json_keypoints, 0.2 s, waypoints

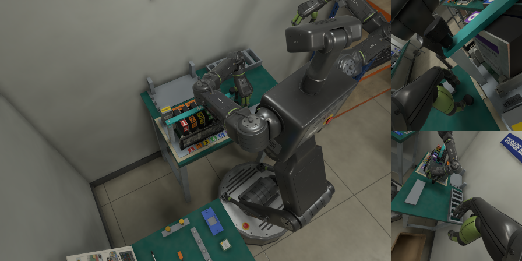R 346 -450 272, 0 -1 -100, 50 87 -1, 38, tips 15 20 124, 24 73 125, 6 74 125, -10 40 66, -21 39 60. L 338 -68 25, 1 0 -100, 98 -19 1, 42, tips 15 -18 124, 24 -75 125, 7 -75 125, -10 -40 66, -21 -39 60. Base. Camera -205 627 1136, 42 -32 -85, -63 -78 -2
{"right": {"points": [346.2, -449.2, 392.2, 331.6, -475.5, 272.4, 360.6, -425.2, 271.9], "thumb": [15.3, 20.5, 124.1], "index": [23.9, 73.2, 125.3], "middle": [5.8, 73.9, 125.2], "ring": [-9.8, 40.0, 65.8], "little": [-21.1, 38.7, 59.6]}, "left": {"points": [337.6, -68.5, 144.8, 368.5, -74.2, 25.0, 308.1, -62.6, 24.6], "thumb": [15.2, -18.3, 124.2], "index": [23.6, -74.8, 125.3], "middle": [6.7, -74.8, 124.9], "ring": [-9.8, -40.1, 66.1], "little": [-21.4, -38.9, 59.7]}, "base": [0.0, 0.0, 0.000]}

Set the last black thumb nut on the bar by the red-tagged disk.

{"right": {"points": [346.3, -450.7, 392.4, 330.9, -476.7, 272.6, 360.1, -425.4, 272.2], "thumb": [15.1, 20.6, 124.1], "index": [24.0, 73.3, 125.3], "middle": [5.7, 74.2, 125.1], "ring": [-9.8, 39.9, 65.8], "little": [-20.7, 38.8, 59.7]}, "left": {"points": [358.7, -69.1, 137.1, 389.0, -74.8, 17.1, 328.2, -63.2, 17.1], "thumb": [15.3, -18.0, 124.2], "index": [23.6, -75.0, 125.3], "middle": [6.8, -74.9, 125.0], "ring": [-9.9, -40.0, 66.6], "little": [-20.7, -38.8, 59.0]}, "base": [-0.2, -0.2, 0.000]}
